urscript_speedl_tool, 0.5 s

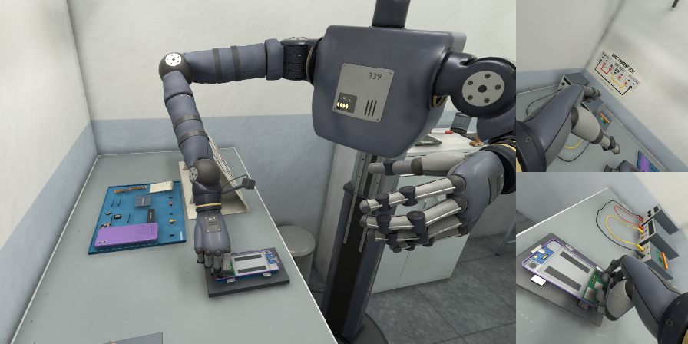R -61 525 540, 1 100 1, 28 1 -96, 9, tips 18 29 106, 18 63 108, 7 44 64, -10 42 58, -22 41 52. L 149 172 318, -88 32 35, 37 1 93, 96, tips 15 12 123, 21 -106 124, 4 -106 125, -13 -107 122, -28 -104 102. Base. Camera 555, 2 45 89, 100 -5 0

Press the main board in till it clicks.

speedl(in_tool([0.001, -0.002, -0.011, 0.00, 0.00, 0.00]), a=5) # right
rq_move(230) # right
set_thumb([0.000, 0.000, 0.000]) # right
set_index([-0.002, 0.002, 0.000]) # right
set_middle([0.000, -0.002, 0.018]) # right
set_ring([0.001, -0.005, 0.010]) # right
set_little([0.000, -0.004, 0.012]) # right
speedl(in_tool([0.000, 0.000, 0.000, 0.00, 0.00, 0.00]), a=5) # left
rq_move(0) # left
set_thumb([0.000, 0.000, 0.000]) # left
set_index([0.000, 0.000, 0.000]) # left
set_middle([0.000, 0.000, 0.000]) # left
set_ring([0.000, 0.000, 0.000]) # left
set_little([0.000, 0.000, 0.000]) # left
set_base([0.000, 0.000, 0.000])
